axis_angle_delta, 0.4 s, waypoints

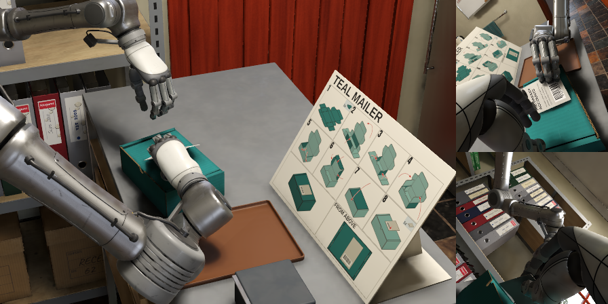R 561 -72 971, 39 80 -45, -12 53 84, 0, tips 17 43 133, 25 56 135, 6 56 135, -11 53 131. L 626 45 1013, 0 0 -100, -7 100 0, 26, tips 15 -30 134, 25 -72 135, 7 -71 135, -12 -73 131. Base. Camera -217 -1164 1864, 56 62 -55, 74 -67 0

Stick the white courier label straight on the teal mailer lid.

right position: 0.0 -0.4 -1.0; rotation: 0.99 -0.11 0.03 1.8; thumb: -0.6 1.0 -0.4; index: -0.1 -0.6 -0.3; middle: 0.0 -0.2 -0.1; ring: 0.0 -0.1 -0.1
left position: 0.7 -0.4 -0.3; rotation: 0.01 0.03 -1.00 4.4; gripper: 2.6; thumb: 0.0 0.0 0.0; index: 0.0 0.0 0.0; ring: 0.0 0.1 0.0
base: 0.0 0.0 0.0
